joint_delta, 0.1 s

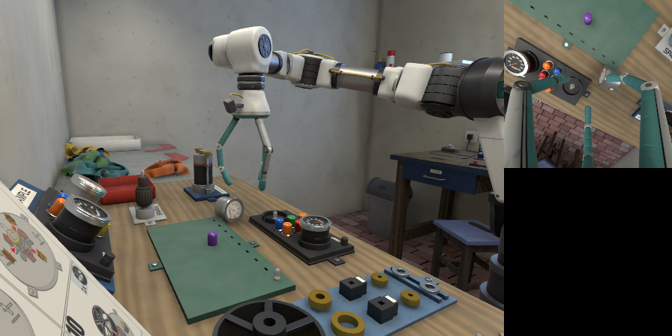R joints 115 56 -104 94 -79 91 -64, 544 -263 957, 0 0 -100, 21 -98 0, 83, tips 0 -48 199, 42 24 199, -41 24 199. Torso joints 279. Camera 746 387 1126, -30 -93 -20, -95 30 1

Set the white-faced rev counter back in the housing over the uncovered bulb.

R480498491451486479367501t500500500i500500500m500500500 T499
